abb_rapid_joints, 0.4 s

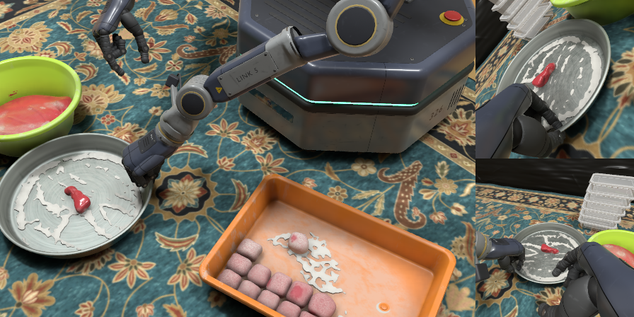R joints 72 69 -135 89 34 1 77, 446 -204 193, 0 57 -82, 100 0 0, 27, tips 15 17 125, 15 76 126, 6 44 74, -10 41 66, -21 39 60. L joints -11 38 -63 28 16 -22 37, 540 -51 37, 0 0 -100, -90 43 0, 0, tips 16 -40 124, 17 -53 125, 7 -45 62, -10 -43 56, -22 -41 51. Torso joints 14. Camera 885 601 897, -45 -50 -74, -74 67 0
T_ROB_R: MoveAbsJ [71.8,69.1,-134.6,89.1,34.1,0.8,77.1], vmax, fine, tool0;
T_ROB_R: g_MoveTo 27.4;
T_ROB_R: Set_thumb [15.1,17.5,124.7];
T_ROB_R: Set_index [14.9,76.1,125.7];
T_ROB_R: Set_middle [6.3,43.7,74.3];
T_ROB_R: Set_ring [-9.6,40.6,66.3];
T_ROB_R: Set_little [-20.9,39.3,59.8];
T_ROB_L: MoveAbsJ [-11.0,38.5,-63.0,28.3,16.0,-22.0,36.8], vmax, fine, tool0;
T_ROB_L: g_MoveTo 0.0;
T_ROB_L: Set_thumb [15.9,-39.6,123.6];
T_ROB_L: Set_index [16.6,-53.2,124.9];
T_ROB_L: Set_middle [6.5,-45.0,62.2];
T_ROB_L: Set_ring [-10.1,-43.2,55.8];
T_ROB_L: Set_little [-21.7,-41.4,50.7];
Set_torso [13.8];

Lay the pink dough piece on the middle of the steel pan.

T_ROB_R: g_MoveTo 27.8;
T_ROB_R: Set_thumb [14.9,16.8,124.5];
T_ROB_R: Set_middle [6.3,43.8,73.8];
T_ROB_R: Set_ring [-9.6,40.6,65.5];
T_ROB_R: Set_little [-20.7,39.3,60.0];
T_ROB_L: MoveAbsJ [-10.3,38.1,-63.1,29.5,15.4,-22.7,37.0], vmax, fine, tool0;
T_ROB_L: g_MoveTo 1.0;
T_ROB_L: Set_thumb [15.6,-34.7,123.9];
T_ROB_L: Set_index [15.6,-57.8,125.1];
T_ROB_L: Set_middle [6.5,-45.1,62.1];
T_ROB_L: Set_ring [-10.2,-43.5,55.5];
T_ROB_L: Set_little [-21.0,-40.6,51.4];
